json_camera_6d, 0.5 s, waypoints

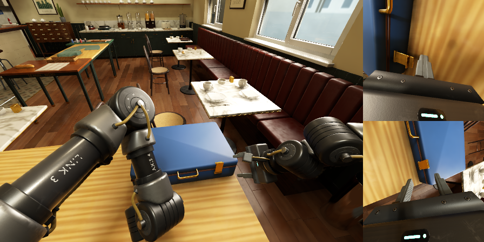R 208 160 559, -36 33 88, -13 -95 30, 55. L -79 309 577, 8 33 94, 12 93 -34, 0. Base. Head 4 36. Camera 637, 0 -81 -59
{"right": {"position": [0.208, 0.160, 0.559], "rotation": [-0.925, 0.007, -0.381, -0.130, -0.946, 0.298], "gripper": 0.055}, "left": {"position": [-0.079, 0.309, 0.577], "rotation": [0.989, -0.143, -0.032, 0.124, 0.933, -0.338], "gripper": 0.000}, "base": [0.000, 0.000, 0.000], "head": [0.069, 0.627]}

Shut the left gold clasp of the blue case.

{"right": {"position": [0.222, 0.136, 0.545], "rotation": [-0.943, 0.002, -0.332, -0.135, -0.916, 0.378], "gripper": 0.066}, "left": {"position": [-0.098, 0.315, 0.583], "rotation": [0.990, -0.141, -0.030, 0.123, 0.933, -0.338], "gripper": 0.000}, "base": [0.000, 0.000, 0.000], "head": [0.069, 0.629]}
